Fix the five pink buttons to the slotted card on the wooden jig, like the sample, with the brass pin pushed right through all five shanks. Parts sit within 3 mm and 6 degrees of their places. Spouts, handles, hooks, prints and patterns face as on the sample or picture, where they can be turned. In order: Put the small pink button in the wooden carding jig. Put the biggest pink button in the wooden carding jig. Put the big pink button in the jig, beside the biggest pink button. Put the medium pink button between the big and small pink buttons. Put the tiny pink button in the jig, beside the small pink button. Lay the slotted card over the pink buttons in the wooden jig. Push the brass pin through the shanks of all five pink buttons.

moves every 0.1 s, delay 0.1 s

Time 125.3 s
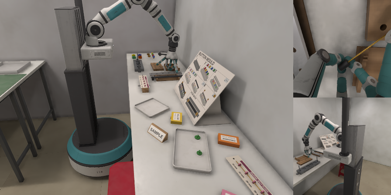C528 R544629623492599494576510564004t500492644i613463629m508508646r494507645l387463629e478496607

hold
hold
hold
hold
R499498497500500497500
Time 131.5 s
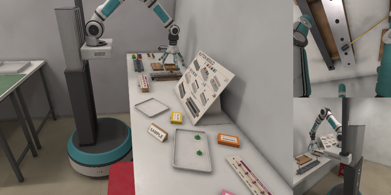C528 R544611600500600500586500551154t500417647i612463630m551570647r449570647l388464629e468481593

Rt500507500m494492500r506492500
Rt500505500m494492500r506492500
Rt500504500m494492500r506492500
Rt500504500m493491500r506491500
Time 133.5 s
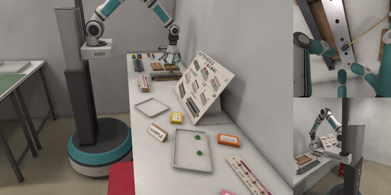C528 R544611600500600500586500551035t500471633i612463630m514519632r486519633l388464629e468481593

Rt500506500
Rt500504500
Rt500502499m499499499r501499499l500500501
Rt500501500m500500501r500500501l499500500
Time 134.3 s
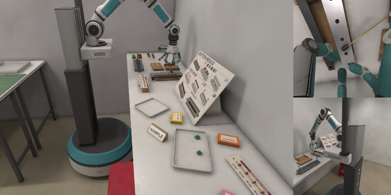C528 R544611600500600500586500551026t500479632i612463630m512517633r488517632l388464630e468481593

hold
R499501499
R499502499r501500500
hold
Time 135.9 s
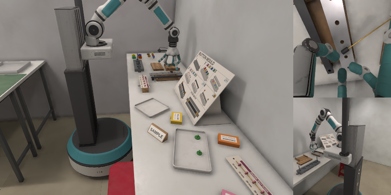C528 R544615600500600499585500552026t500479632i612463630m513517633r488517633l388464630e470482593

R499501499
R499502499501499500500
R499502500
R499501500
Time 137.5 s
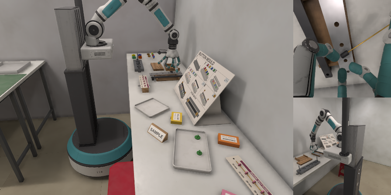C528 R544619600500600500584500554026t500479632i612463630m513517633r488517633l388464630e471484594

hold
hold
R502506501
R505513503500499500500
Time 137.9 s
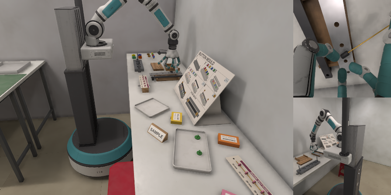C528 R544620600500600500584500554026t500479632i612463630m513517633r488517633l388464630e472485594

R505514503
R504511502
R501508501
R499506500
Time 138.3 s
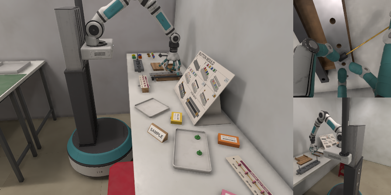C528 R546625601500600500584500554026t500479632i612463630m513517633r488517633l388464630e475488594

R499505499
R500505499
R500505499
R499505499
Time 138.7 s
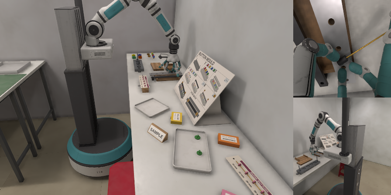C528 R546628601500600500584500554026t500479632i612463630m513517633r488517633l388464630e477491595

hold
hold
hold
R499500500t500503500m498497500r502497500
R499501500t500505500m497496500r503496500
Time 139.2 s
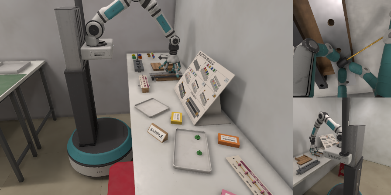C528 R546629601500600500584500554025t500480632i612463630m512517633r488517633l388464630e477491595

Rm497496500r503496500
Rt500505500m497495499r503496500
Rt500505500m497496500r503496500
Rt500505500m497496500r503496500
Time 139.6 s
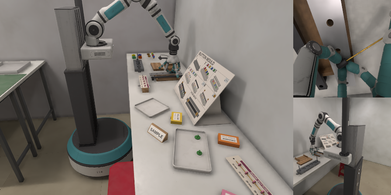C528 R546629601500600500584500554013t500486633i612463630m509512633r492512633l388464630e477491595

Rt500501499m499499499r500499499
R499500499500499500500t500502497i499501501m499498497r501498497l501500500
Rt500503497i495502504m499497497r501497497l504501503
Rt500504497i493502506r502497498l506501505
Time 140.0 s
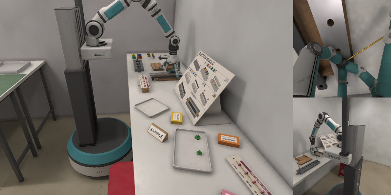C528 R546630601500600500583500555012t500486632i610464631m508511632r492511632l392465634e477491595

Ri494502505l504501503
Ri494502505l502501502
R499497499i494502505
R499495499i494502504r501497498
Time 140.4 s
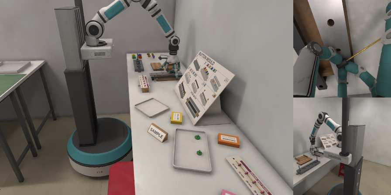C528 R546629601500600500583500555011t500486632i603467637m508511632r493511632l398467638e477491595

R499493500i497501502l501500500
R499491500
R499490499i498501501l501500501
R499489499l504501503
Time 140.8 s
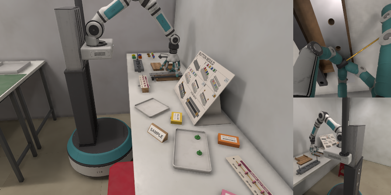C528 R546626601500600500583500555011t500486632i599468640m508511632r493511632l399467639e476489595

R499489499
R499490499i497501502r500497499l501500500
R500494499
R500497499i497501501l499500499
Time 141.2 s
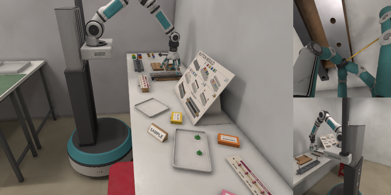C528 R546623601500600500583500555011t500486632i596469642m508511632r492511632l402468641e474487594

Ri499500500l503501502
Ri499500500l504502503
Rt500505497m499496498r501496498l503501502
Rt500507495m497494496r503494496l501500500
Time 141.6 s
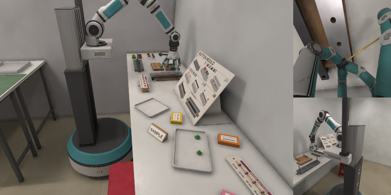C528 R546622601500600500583500555011t500486632i594470643m508511632r492511632l404469642e474487594

R499499500t500509493i498500501m496492494r504492494
Rt500509493i497501502l502501501
Ri497501502m497493495l504502502
R499499499i497501501l505502503
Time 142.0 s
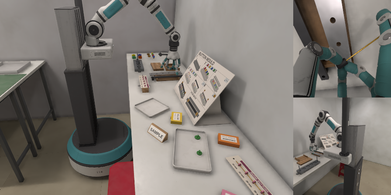C528 R546622601500600500583500555010t500487632i592470644m507510632r493510632l406470643e474487594

Ri498501501l504501502
Ri505499497l496498497
Ri508498496l494498496
Ri508497495l492498496
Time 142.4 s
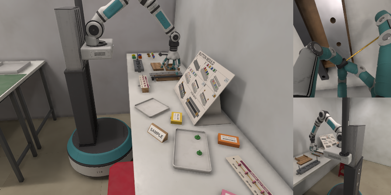C528 R546622601500600500583500555010t500487632i594470643m507510632r493510632l406469642e474487594

Ri507497495l492498495
Ri506498496l494498496
Ri507498495
Ri507498495l495498496
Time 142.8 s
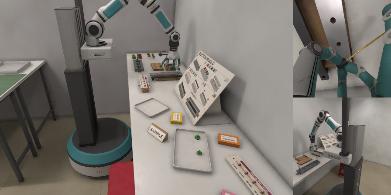C528 R546622601500600500583500555010t500487632i602467637m507510632r493510632l398467638e474487594

Rl495498496
hold
hold
R499501499498500498500
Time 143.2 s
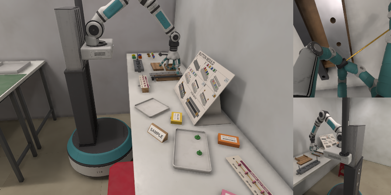C528 R546622601500600500583500555010t500487632i607465634m507510632r493510632l394465634e474487594

R499503499496500497500
R499504500495500496500
R499504500495500496500
R499503499495500496500
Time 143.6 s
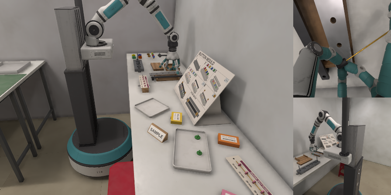C528 R546624601504600494583500555010t500487632i607465634m507510632r493510632l393465634e474487596

R499502499495500497500
R500501500496500498500
hold
R499497499501500500500
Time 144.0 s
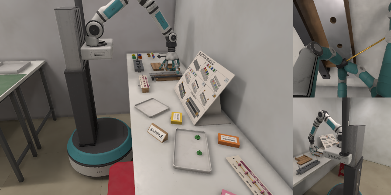C528 R546625601508599488583500555009t500487632i607465634m507510631r493510632l393465634e474487598

R499494499503500501500
R499492498505500503500
R500491498506500504500
R500491499507500504500
